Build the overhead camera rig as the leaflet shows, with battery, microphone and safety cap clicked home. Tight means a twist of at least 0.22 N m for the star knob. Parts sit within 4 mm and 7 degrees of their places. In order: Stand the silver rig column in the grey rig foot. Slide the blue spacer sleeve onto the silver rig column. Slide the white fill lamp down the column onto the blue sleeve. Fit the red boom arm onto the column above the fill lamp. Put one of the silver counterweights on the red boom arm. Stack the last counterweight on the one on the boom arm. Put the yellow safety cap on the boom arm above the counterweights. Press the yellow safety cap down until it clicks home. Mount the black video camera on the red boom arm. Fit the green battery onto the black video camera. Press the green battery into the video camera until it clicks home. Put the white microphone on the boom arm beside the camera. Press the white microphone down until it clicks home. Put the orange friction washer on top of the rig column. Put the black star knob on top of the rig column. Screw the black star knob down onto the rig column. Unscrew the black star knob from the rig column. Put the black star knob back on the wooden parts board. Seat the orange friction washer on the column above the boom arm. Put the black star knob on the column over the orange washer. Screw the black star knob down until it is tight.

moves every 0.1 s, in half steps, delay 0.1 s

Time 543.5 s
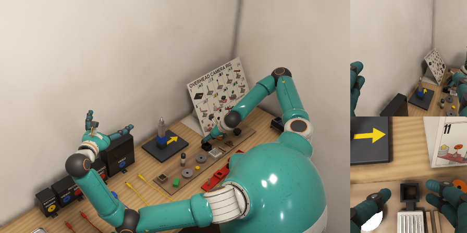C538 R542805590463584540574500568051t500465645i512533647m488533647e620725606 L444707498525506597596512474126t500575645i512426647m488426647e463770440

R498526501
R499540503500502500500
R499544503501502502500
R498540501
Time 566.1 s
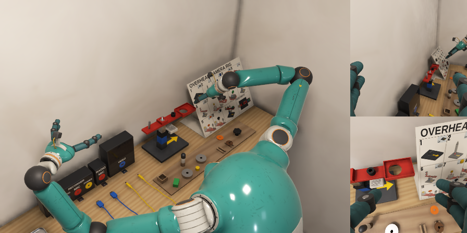C538 R536751601463577552582500558079t500451645i512548647m488547647e631708579 L419707485526506596596512474126t500575645i512426647m488426647e438770426

B507524499
B506519499
B504513500
B502506500
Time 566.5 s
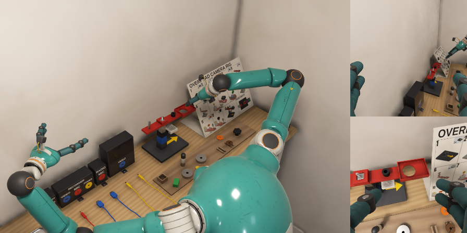C538 R525751595463577553582500558079t500451645i512548647m488547647e622708573 L408707479526506596596512474126t500575645i512426647m488426647e428770421

hold
hold
hold
hold
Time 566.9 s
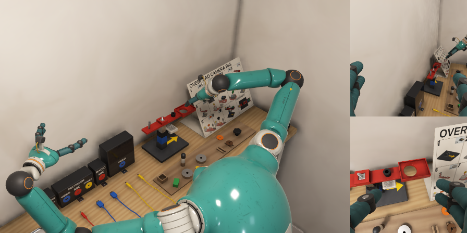C538 R525751595463577552582500558079t500451645i512548647m488547647e620708572 L408706480526507596596512474126t500575645i512426647m488426647e426770421

R499502498t500502500i500499500m500499500
R503518492497502497500t500506500i500495500m500495500
R507536481490502493500
R509556472484502489500i500495500m500495500
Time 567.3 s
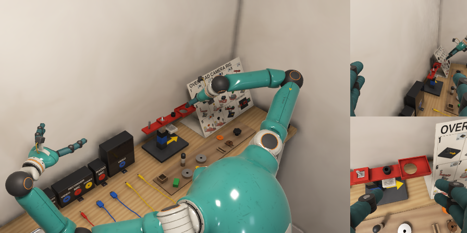C538 R525754593464578551582500557074t500455645i512546647m488545647e620708573 L408707479526506596596512474126t500575645i512426647m488426647e426770421

R512572464482504488500t500501500i500499500m500499500
R513580461481504487500t500512499i500491500m500491500
R515580460481504487500t500502500i500497500m500498500
R514582459478504486500t500513498i500489499m500489499
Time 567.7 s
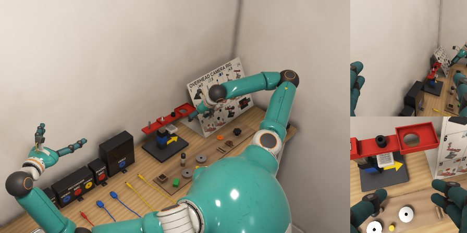C538 R528770585473587541584500555060t500462645i512540647m488539647e617710575 L408707479526506596596512474126t500575645i512426647m488426647e426770421

R514582459478506486500t500495500i500502500m500502500e470506516
R514582459478506486500e467506515
R515580460479504487500
R514580463480504489500
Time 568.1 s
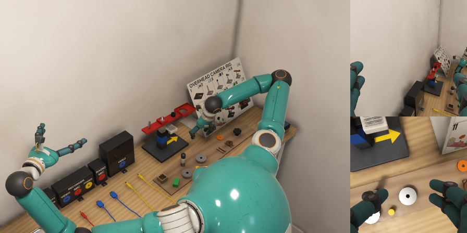C538 R531788576484595527586499552062t500460645i512539647m488539647e610712578 L408707479526506596596512474126t500575645i512426647m488426647e426770421

R510576469483504490500
R507560481488502492500
R503544492493502494500
R501524497497500497500
